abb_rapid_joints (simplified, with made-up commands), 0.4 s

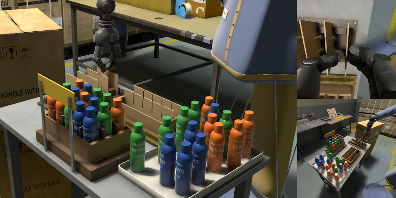R joints 117 18 -118 108 -64 19 -31, 700 0 124, -1 -1 -100, -87 -50 1, 13, tips 0 -18 176, 15 17 178, -15 17 178. Torso joints 607. Base. Camera 917 1640 706, -22 -89 -40, -97 23 3
MoveAbsJ [117.1,17.7,-117.9,108.5,-64.5,18.8,-31.2], v10, fine, tool0;
g_MoveTo 12.6;
Set_thumb [0.0,-18.3,176.3];
Set_index [15.2,16.5,178.1];
Set_middle [-15.2,17.1,178.1];
Set_torso [606.7];
Set_base [0.0,0.0,0.0];

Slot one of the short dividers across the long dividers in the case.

MoveAbsJ [115.8,17.6,-118.3,108.6,-63.9,17.1,-31.0], v50, fine, tool0;
g_MoveTo 12.8;
Set_thumb [0.0,-18.5,176.3];
Set_index [15.2,16.2,178.1];
Set_middle [-15.2,16.7,178.0];
